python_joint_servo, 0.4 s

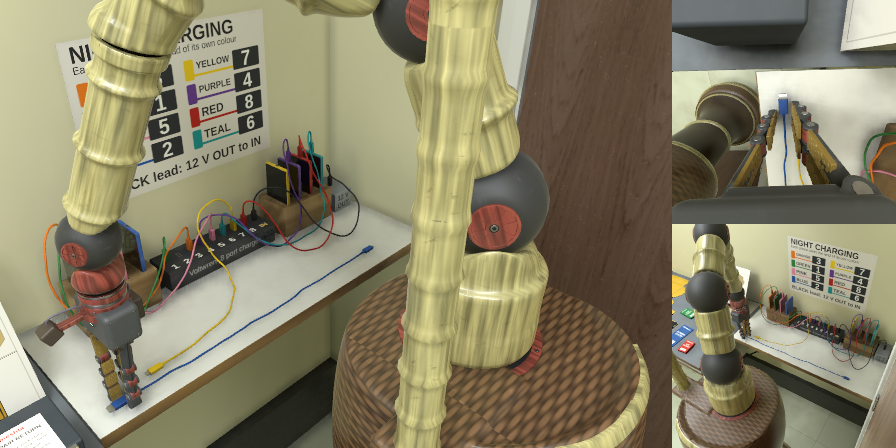R joints -37 21 42 94 -1 22 126, 435 300 20, 1 0 -100, 100 3 1, 23. Torso joints 260. Base. Camera -239 533 695, 60 -62 -51, -72 -70 0
arm.servo_j([-0.638, 0.368, 0.733, 1.643, -0.010, 0.388, 2.191])
arm.gripper.move(0.023)
torso.move(0.260)
base.move(0.000, 0.000, 0.000)

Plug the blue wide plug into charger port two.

arm.servo_j([-0.638, 0.373, 0.734, 1.639, -0.010, 0.385, 2.192])
arm.gripper.move(0.013)
